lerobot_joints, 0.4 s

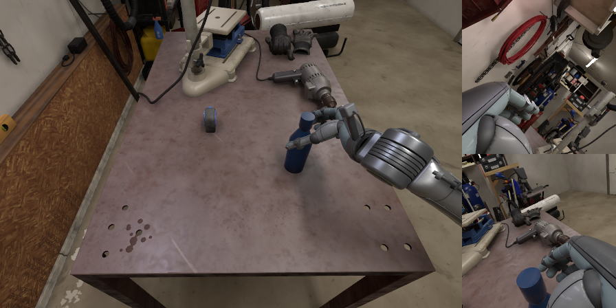R joints -9 33 130 -10 -76 113, 529 -494 144, 76 13 -64, 17 -99 0, 103, tips 18 -5 148, 25 116 149, 5 116 149, -15 116 145, -33 117 126. L joints 30 18 101 76 -50 40, 708 101 382, 2 -100 -8, -98 -1 -18, 114, tips 18 13 147, 25 -124 148, 5 -124 149, -15 -125 145, -33 -123 122. Torso joints 847. Camera 340 -59 569, 47 -45 -76, -71 -70 -2
{"right_j1.pos": -8.9, "right_j2.pos": 32.7, "right_j3.pos": 129.9, "right_j4.pos": -10.2, "right_j5.pos": -76.1, "right_j6.pos": 113.3, "right_grip.pos": 90, "right_thumb_x.pos": 18.0, "right_thumb_y.pos": -4.7, "right_thumb_z.pos": 148.2, "right_index_x.pos": 25.0, "right_index_y.pos": 116.1, "right_index_z.pos": 149.4, "right_middle_x.pos": 4.8, "right_middle_y.pos": 116.1, "right_middle_z.pos": 149.1, "right_ring_x.pos": -14.8, "right_ring_y.pos": 115.9, "right_ring_z.pos": 144.6, "right_little_x.pos": -33.2, "right_little_y.pos": 116.6, "right_little_z.pos": 125.7, "left_j1.pos": 30.2, "left_j2.pos": 18.0, "left_j3.pos": 100.9, "left_j4.pos": 76.2, "left_j5.pos": -50.0, "left_j6.pos": 40.1, "left_grip.pos": 100, "left_thumb_x.pos": 17.9, "left_thumb_y.pos": 12.6, "left_thumb_z.pos": 147.0, "left_index_x.pos": 25.1, "left_index_y.pos": -124.1, "left_index_z.pos": 148.4, "left_middle_x.pos": 4.7, "left_middle_y.pos": -124.5, "left_middle_z.pos": 149.1, "left_ring_x.pos": -14.9, "left_ring_y.pos": -125.3, "left_ring_z.pos": 144.7, "left_little_x.pos": -33.4, "left_little_y.pos": -123.0, "left_little_z.pos": 122.4, "t1.pos": 847.4}

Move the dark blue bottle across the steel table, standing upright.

{"right_j1.pos": -9.5, "right_j2.pos": 25.9, "right_j3.pos": 126.7, "right_j4.pos": -17.4, "right_j5.pos": -76.2, "right_j6.pos": 112.5, "right_grip.pos": 70, "right_thumb_x.pos": 18.1, "right_thumb_y.pos": 8.1, "right_thumb_z.pos": 148.3, "right_index_x.pos": 24.9, "right_index_y.pos": 103.0, "right_index_z.pos": 149.5, "right_middle_x.pos": 4.8, "right_middle_y.pos": 102.3, "right_middle_z.pos": 149.0, "right_ring_x.pos": -14.8, "right_ring_y.pos": 107.7, "right_ring_z.pos": 144.6, "right_little_x.pos": -33.3, "right_little_y.pos": 108.5, "right_little_z.pos": 128.8, "left_j1.pos": 30.2, "left_j2.pos": 18.0, "left_j3.pos": 100.9, "left_j4.pos": 76.2, "left_j5.pos": -50.0, "left_j6.pos": 40.1, "left_grip.pos": 100, "left_thumb_x.pos": 17.9, "left_thumb_y.pos": 12.6, "left_thumb_z.pos": 147.0, "left_index_x.pos": 25.1, "left_index_y.pos": -124.1, "left_index_z.pos": 148.4, "left_middle_x.pos": 4.7, "left_middle_y.pos": -124.5, "left_middle_z.pos": 149.1, "left_ring_x.pos": -14.9, "left_ring_y.pos": -125.3, "left_ring_z.pos": 144.7, "left_little_x.pos": -33.4, "left_little_y.pos": -123.0, "left_little_z.pos": 122.4, "t1.pos": 847.4}
